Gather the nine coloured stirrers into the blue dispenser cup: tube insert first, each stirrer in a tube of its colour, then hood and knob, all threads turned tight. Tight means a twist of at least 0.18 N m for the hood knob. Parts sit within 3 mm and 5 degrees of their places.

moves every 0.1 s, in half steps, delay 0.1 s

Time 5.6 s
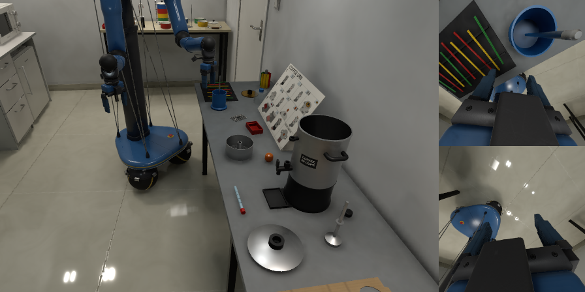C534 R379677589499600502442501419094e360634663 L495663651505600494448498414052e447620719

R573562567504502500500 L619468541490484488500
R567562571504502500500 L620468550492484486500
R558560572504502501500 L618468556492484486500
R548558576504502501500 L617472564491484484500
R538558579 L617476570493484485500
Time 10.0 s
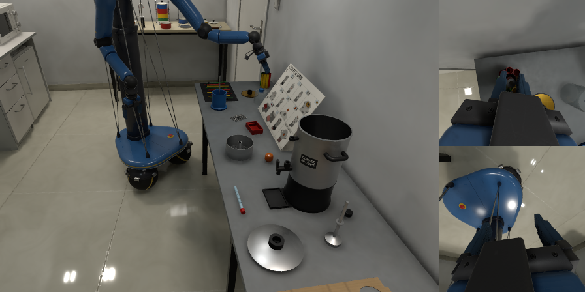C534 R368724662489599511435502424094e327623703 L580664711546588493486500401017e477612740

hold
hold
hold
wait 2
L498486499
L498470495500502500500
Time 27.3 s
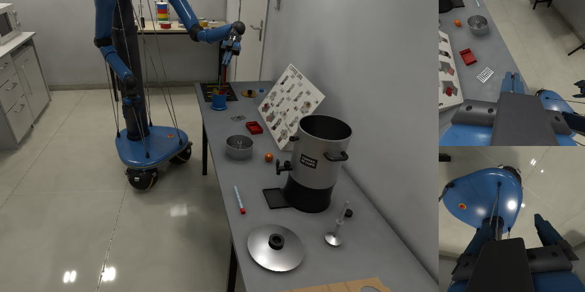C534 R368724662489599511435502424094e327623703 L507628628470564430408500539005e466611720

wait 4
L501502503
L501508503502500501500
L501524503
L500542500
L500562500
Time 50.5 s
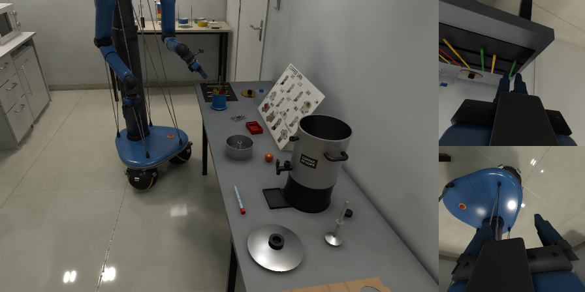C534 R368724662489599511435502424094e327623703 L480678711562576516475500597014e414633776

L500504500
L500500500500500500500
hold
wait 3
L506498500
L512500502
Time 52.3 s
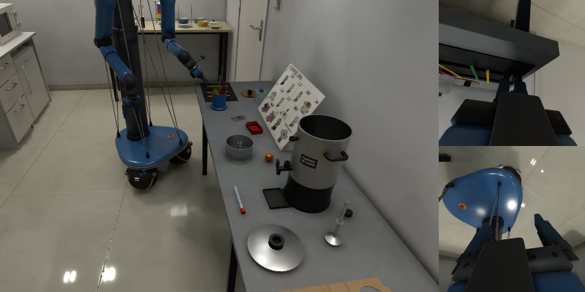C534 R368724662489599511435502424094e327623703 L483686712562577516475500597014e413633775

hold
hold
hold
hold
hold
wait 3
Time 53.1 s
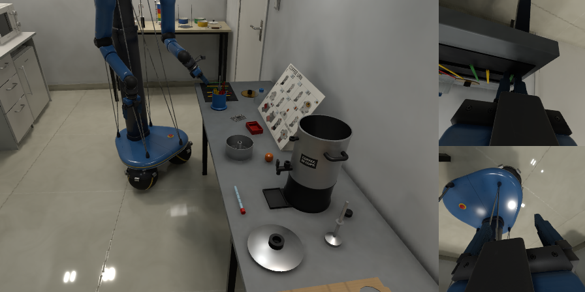C534 R368724662489599511435502424094e327623703 L483687712562577516475500597005e413633775

hold
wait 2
L501488498
L500478494496496500500
L507468477484488498500
L512460457472478496500
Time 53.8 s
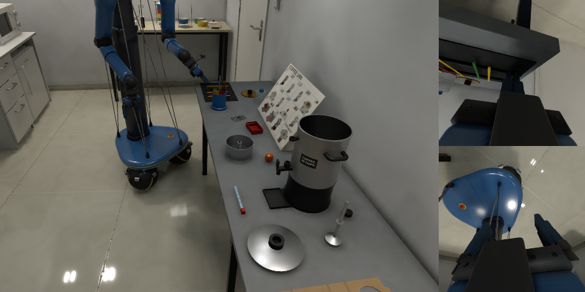C534 R368724662489599511435502424094e327623703 L484682710562577514471506596005e414633774

L519456432455464495500
L525452411439454496500
L529448402434448498500
L527442401432446500500
L526436403428446503500
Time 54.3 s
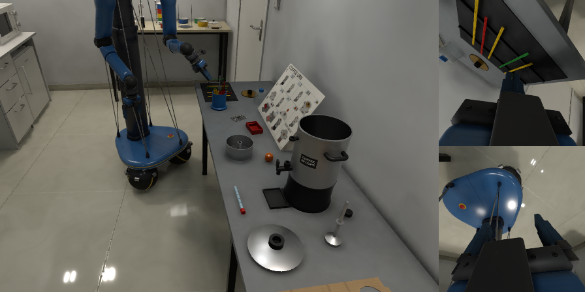C534 R368724662489599511435502424094e327623703 L490668687561579498437551559005e420634759

L526430405430448505500
L525424407430448510500
L524422411429448511500
L525416413429448513500
L523412417430450516500
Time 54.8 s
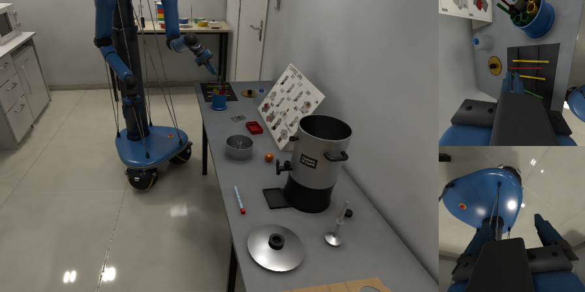C534 R368724662489599511435502424094e327623703 L496650664561576478421560490005e429632742

L520408420430452520500
L517406423431456523500
L516408431436460522500
L511424442443464521500
L507466460457474518500
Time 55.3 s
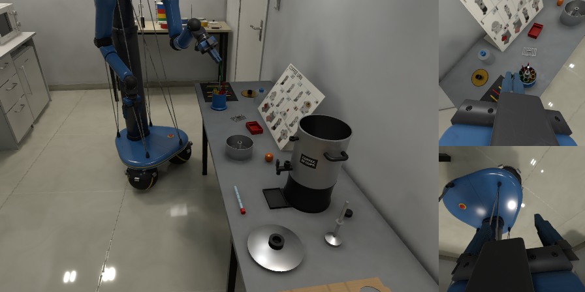C534 R368724662489599511435502424094e327623703 L502625643560568458431518430005e436627728

L505506476474484512500
L502528490487492506500
L499532497
L500522500
hold
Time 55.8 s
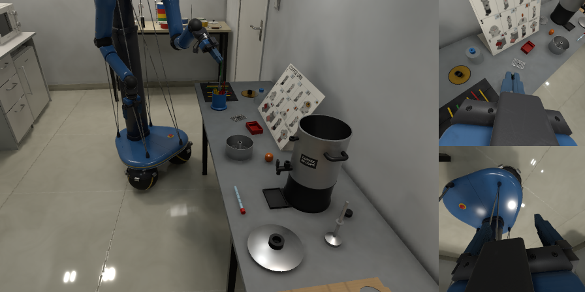C534 R368724662489599511435502424094e327623703 L502628638560564453439500421005e435628729

hold
hold
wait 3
L499502502498500499500
L499506502
L499524502
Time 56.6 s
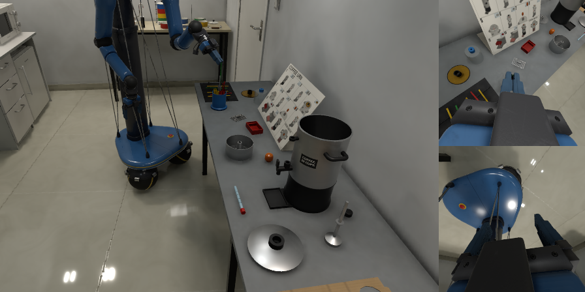C534 R368724662489599511435502424094e327623703 L502629639560564452438499421005e435628730

L499542502
L499560502
L500572500
L500574500
L499568502
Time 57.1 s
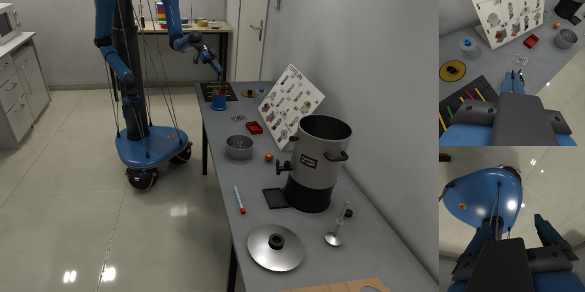C534 R368724662489599511435502424094e327623703 L502646639560564453439500421005e432630735

L499550502
L500532500500502500510
L500516500500502500509
hold
hold
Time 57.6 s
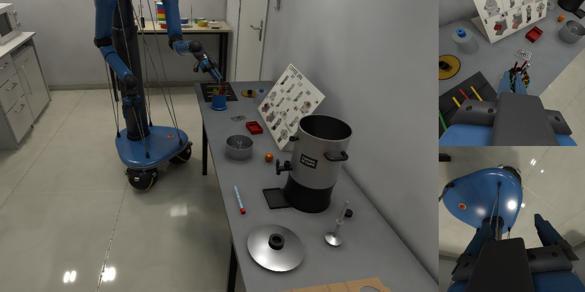C534 R368724662489599511435502424094e327623703 L502654639560564452438500422015e432631737

hold
hold
hold
hold
hold
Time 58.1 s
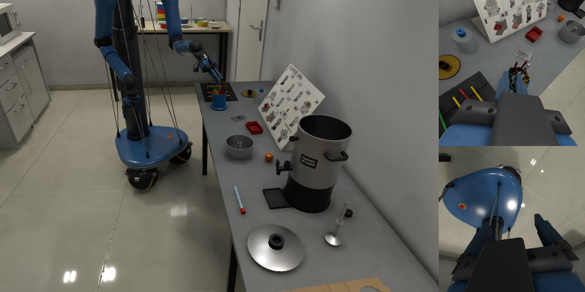C534 R368724662489599511435502424094e327623703 L502654639560564452438500422014e432631737

hold
hold
hold
hold
hold
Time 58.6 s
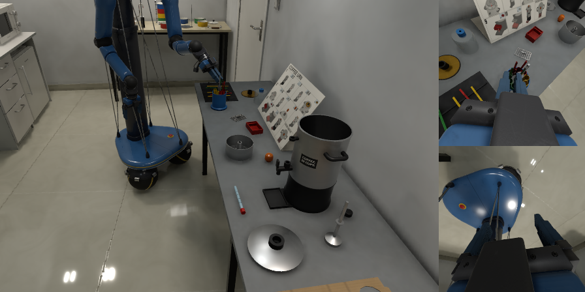C534 R368724662489599511435502424094e327623703 L502654639560564452438500422014e432631737

hold
hold
hold
hold
hold
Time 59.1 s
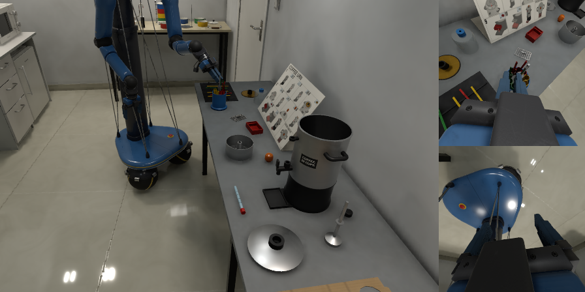C534 R368724662489599511435502424094e327623703 L502654639560564452438500422014e432631737

hold
hold
hold
hold
hold
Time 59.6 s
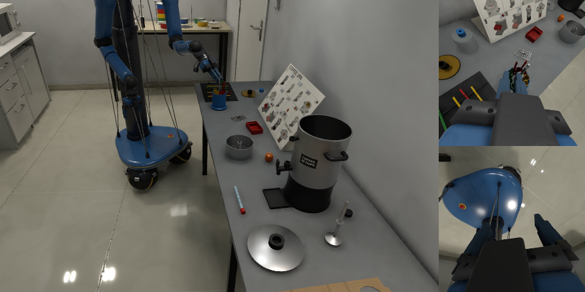C534 R368724662489599511435502424094e327623703 L502654639560564452438500422014e432631737

L493486506
L485474511
L479468516503500499500
L480470518508504497500
L485490518521514491500
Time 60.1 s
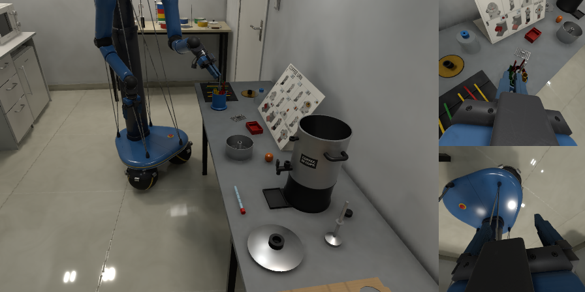C534 R368724662489599511435502424094e327623703 L498647642560565453436504424014e430631739

L490516515536524484500
L494536517554534478500
L493544523568544475500
L490546526573548477500
L489544530572550479500
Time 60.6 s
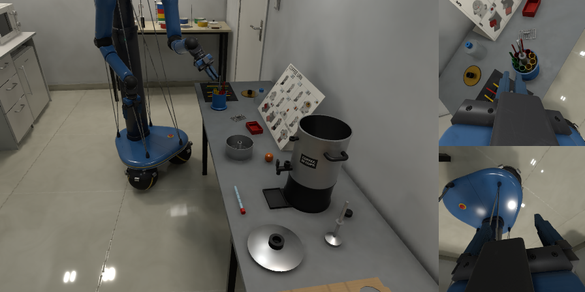C534 R368724662489599511435502424094e327623703 L496656648560573468421548462014e430631738

L488540532572552480500
L488536532573554483500
L488534532573554487500
L490530532575554490500
L489526534573554494500
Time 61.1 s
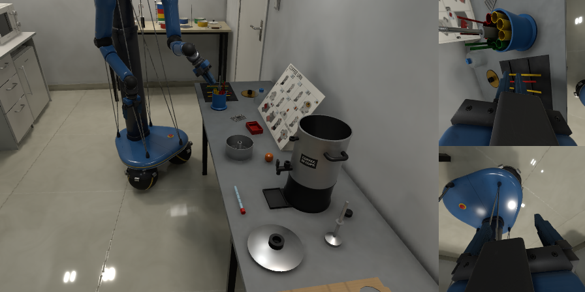C534 R368724662489599511435502424094e327623703 L493666656561579491431558542014e429631736

L486524535572554496500
L486522535571554499500
L487520534570552503500
L489526528558542505500
L492534521544530504500
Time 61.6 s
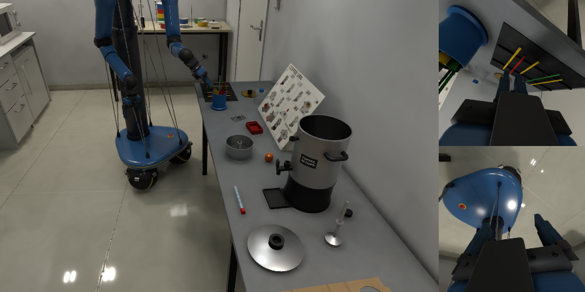C534 R368724662489599511435502424094e327623703 L489673665562578513465513593014e429630734

L495532513527518502500
L498528506512508502500
L499516502
hold
hold
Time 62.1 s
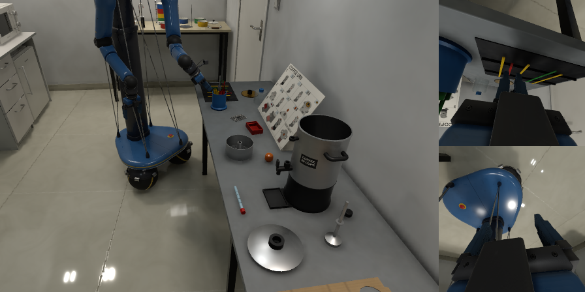C534 R368724662489599511435502424094e327623703 L489679667562577517473500596014e429630733

hold
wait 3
L506500500
L512500502
L516500504
L519500505
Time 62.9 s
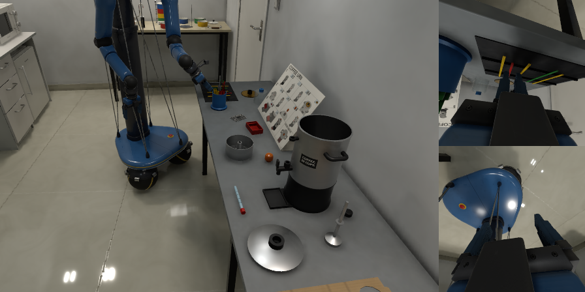C534 R368724662489599511435502424094e327623703 L490679668562577517473500596014e429630733

L516506504
L510514502
L504524500
L500530500
L500526500
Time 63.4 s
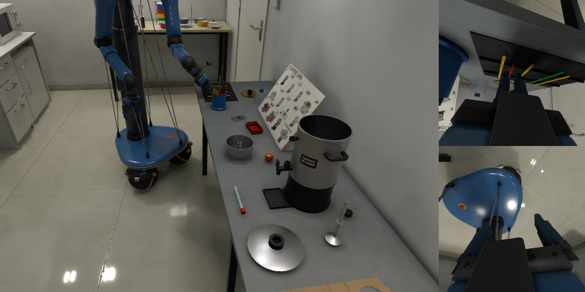C534 R368724662489599511435502424094e327623703 L493684668562577517473500596014e430630733

L500518500
hold
L499502502
L499500502500502500486
hold
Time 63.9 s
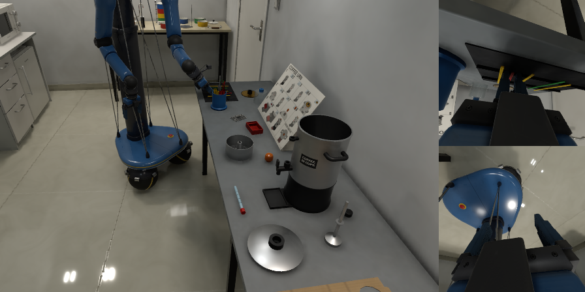C534 R368724662489599511435502424094e327623703 L493686668562577517473500596014e430630733

L500500500
hold
hold
hold
hold
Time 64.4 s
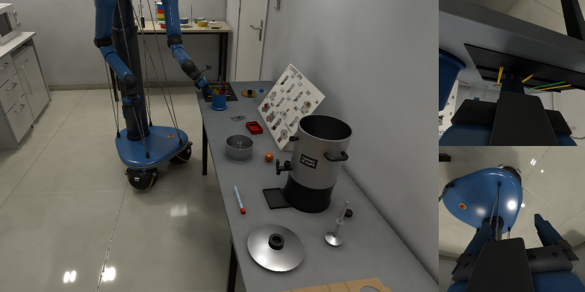C534 R368724662489599511435502424094e327623703 L493687668562577517474500596005e430630733

hold
L498488499498498499500
L496476494496496499500
L484464475487486495500
L469456452476474491500
L454450425462460488500
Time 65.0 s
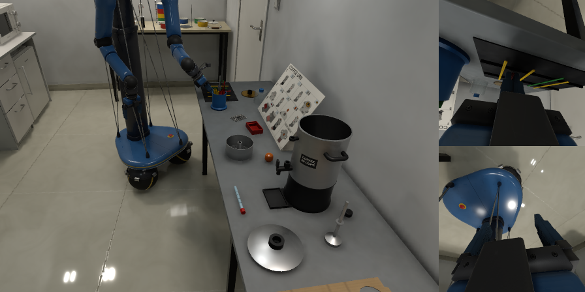C534 R368724662489599511435502424094e327623703 L491681664563576516466508594005e429629730

L444446406448446484500
L440442400442440484500
L445440404438440483500
L456438413436440484500
L467438423435440486500
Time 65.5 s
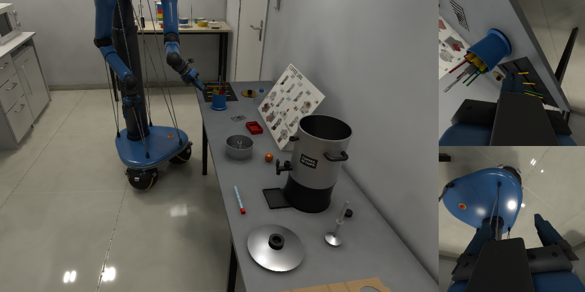C534 R368724662489599511435502424094e327623703 L476665639568573511433555550005e426620711

L483436433434438488500
L495434445434440488500
L510434457434442488500
L525434469433442489500
L542432480431442491500
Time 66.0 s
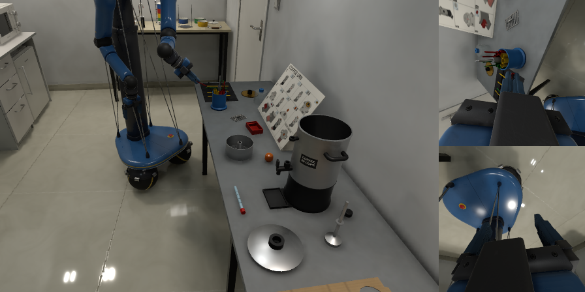C534 R368724662489599511435502424094e327623703 L474647624572570506435569468005e426611699

L556430489431442491500
L568432502431442491500
L576432510431444491500
L578436515434448494500
L573448517440454494500
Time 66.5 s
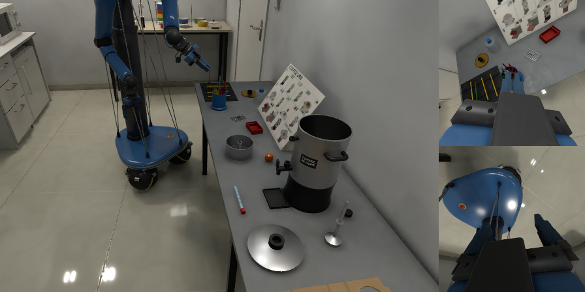C534 R368724662489599511435502424094e327623703 L492629623575566501476529408005e433610699

L554484514456466496500
L537520510471478497500
L518536505485490499500
L504534501
L497520501500500500500
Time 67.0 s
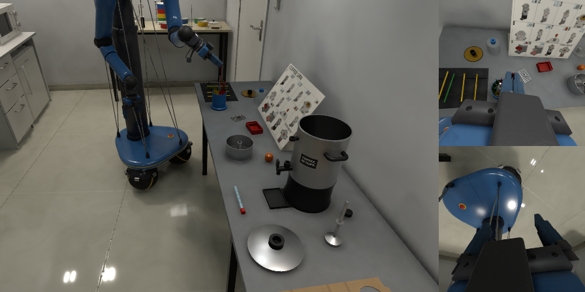C534 R368724662489599511435502424094e327623703 L503629626577564499499500400005e437611701

hold
L500500500
L500500500
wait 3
L500500500
L501504498503500499500
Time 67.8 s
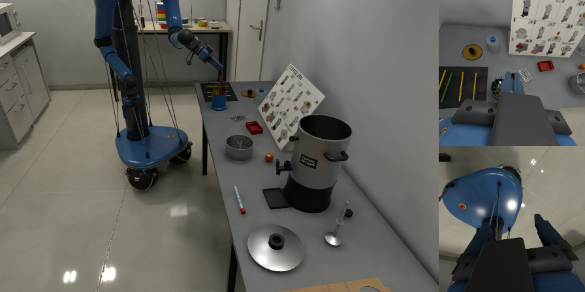C534 R368724662489599511435502424094e327623703 L503631626577564499499500400005e437611701

L501520498
L501536498
L500552500
L500564500
L500566500
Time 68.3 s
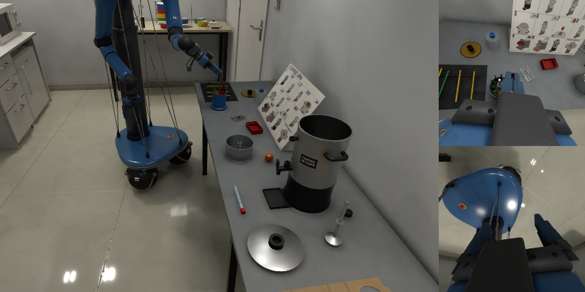C534 R368724662489599511435502424094e327623703 L503644625577564500499501400005e436612702

L500560500
L499544502499500502500
L499526502499500502510
L500512500500500500509
hold
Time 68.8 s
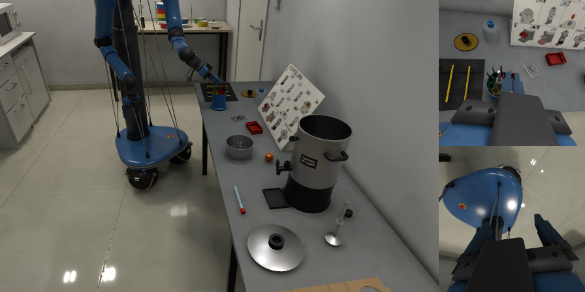C534 R368724662489599511435502424094e327623703 L503653626577564500499501400007e436613703

L498500499
hold
hold
L500498500
hold
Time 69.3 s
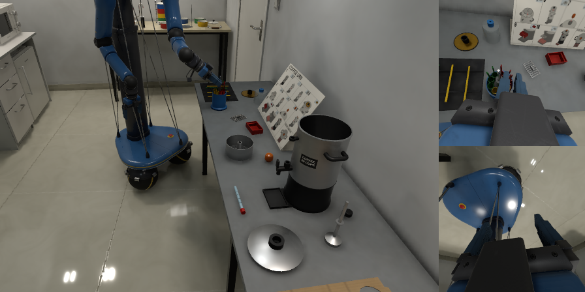C534 R368724662489599511435502424094e327623703 L503653625577564500499501400014e436613703

hold
hold
hold
hold
hold
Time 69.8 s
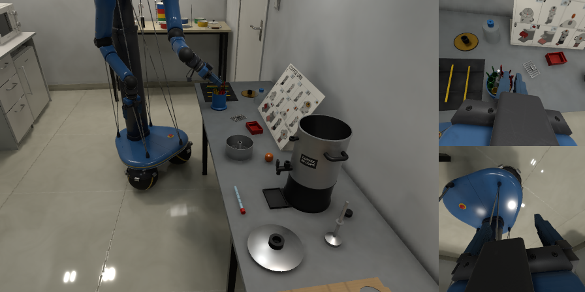C534 R368724662489599511435502424094e327623703 L503653625577564500499501400014e436613703

L492488499
L483476500
L477468504502502501500
L476466508506504500500
L482482519519514501500
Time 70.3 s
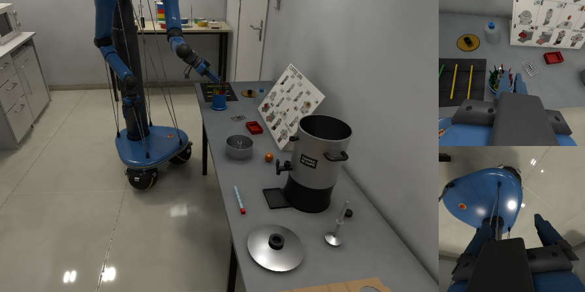C534 R368724662489599511435502424094e327623703 L498646626577564500497503400014e434614704

L490504531533526502500
L497522548548538503500
L498528561560548506500
L495530569566554506500
L492528570566558506500
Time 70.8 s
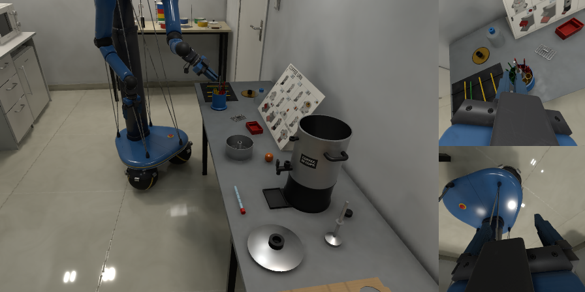C534 R368724662489599511435502424094e327623703 L496651640574567502460546420014e432622715

L492528572566558506500
L489528573566558506500
L487528572566560506500
L488528575565560508500
L488528577565560508500
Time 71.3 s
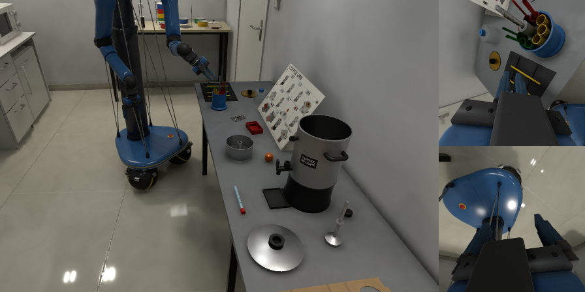C534 R368724662489599511435502424094e327623703 L493659660571571503430571492014e428630733

L484528575564562507500
L482528575563562509500
L481526576563562509500
L480526576561562508500
L480526576559564508500
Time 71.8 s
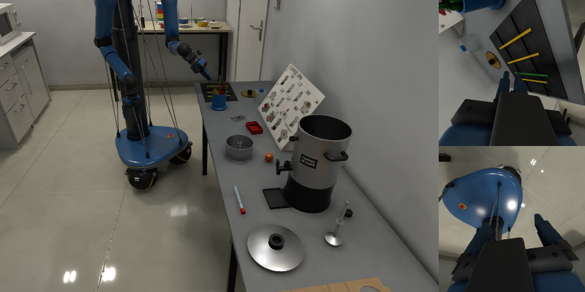C534 R368724662489599511435502424094e327623703 L488667681567574505444546569014e423634753

L478526575558564510500
L479524571557560509500
L482530557547550507500
L486536542534538507500
L491534524520522503500
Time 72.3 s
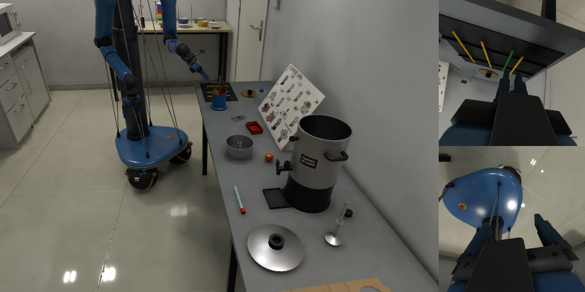C534 R368724662489599511435502424094e327623703 L483676698564577506488502599014e417634769

L496528509508508501500
L499516502502502501500
hold
hold
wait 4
L506500500
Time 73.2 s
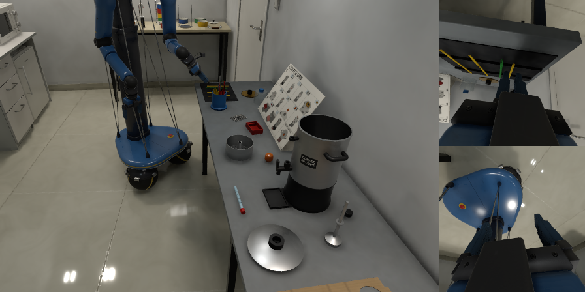C534 R368724662489599511435502424094e327623703 L483679699564577506490500600014e416634770

L512500502
L514506503
L509512504
L506524502
L502532501
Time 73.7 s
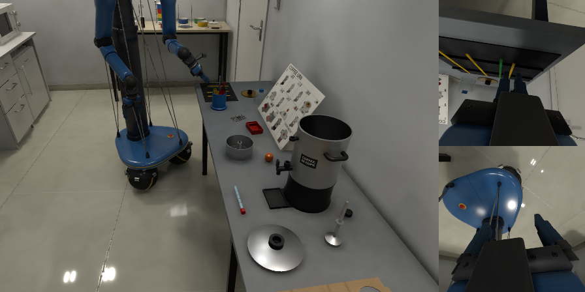C534 R368724662489599511435502424094e327623703 L485681700564577506490500600014e416634769

L500528500
L498520499
L500510500
hold
hold
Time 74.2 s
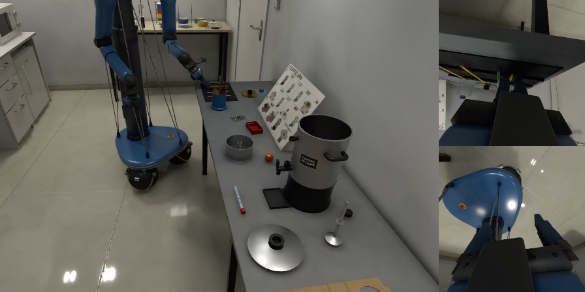C534 R368724662489599511435502424094e327623703 L485687700564577506490500600014e416634769

L500500500500500500486
hold
hold
hold
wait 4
L500488500
